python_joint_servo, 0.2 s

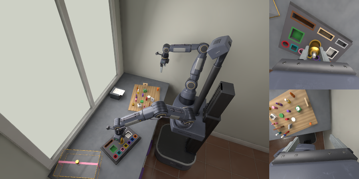R joints 6 0 12 99 -20 83 15, 369 -270 308, 0 0 -100, -11 -99 0, 110. L joints 27 42 -5 69 -16 61 -21, 511 493 75, -1 0 -100, 4 -100 0, 36. Torso joints 501. Base. Camera 211 963 1169, 26 -67 -70, -93 -36 0
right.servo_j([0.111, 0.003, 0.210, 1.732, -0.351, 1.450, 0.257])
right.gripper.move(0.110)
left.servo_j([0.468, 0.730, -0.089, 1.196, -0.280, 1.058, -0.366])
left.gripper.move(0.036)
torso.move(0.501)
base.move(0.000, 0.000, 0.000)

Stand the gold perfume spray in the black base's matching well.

left.servo_j([0.470, 0.738, -0.091, 1.199, -0.282, 1.042, -0.364])
left.gripper.move(0.000)
